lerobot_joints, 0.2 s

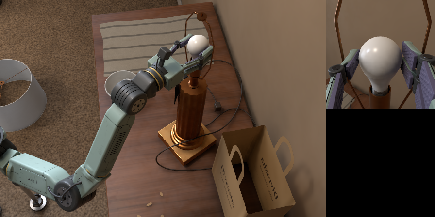R joints 41 100 -38 76 -98 54 4, 900 35 560, 83 56 -1, 56 -83 0, 62. Torso joints 530. Camera 695 -623 1338, 9 52 -85, 99 -16 0
{"j1.pos": 40.9, "j2.pos": 99.8, "j3.pos": -37.9, "j4.pos": 76.1, "j5.pos": -98.2, "j6.pos": 53.7, "j7.pos": 3.6, "grip.pos": 52, "t1.pos": 530.4}

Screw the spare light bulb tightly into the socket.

{"j1.pos": 35.9, "j2.pos": 98.6, "j3.pos": -31.4, "j4.pos": 63.8, "j5.pos": -81.3, "j6.pos": 60.0, "j7.pos": -18.5, "grip.pos": 52, "t1.pos": 530.3}
